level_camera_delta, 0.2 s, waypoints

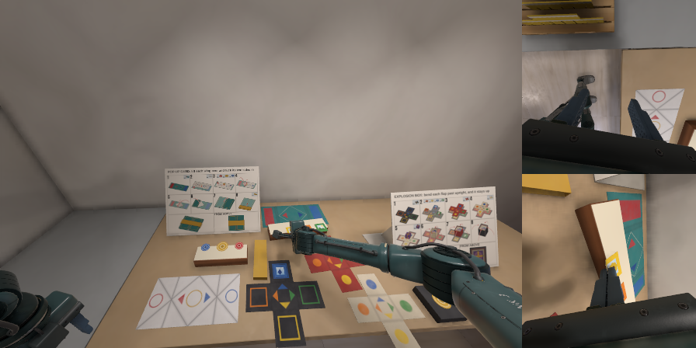R 136 581 511, -1 67 75, -10 -74 66, 0. L -397 490 126, 1 100 0, 20 -1 98, 65. Base. Camera 1433, 0 50 87, 100 0 0

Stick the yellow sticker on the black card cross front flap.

R498500500502500485499 L500500500 B500500500
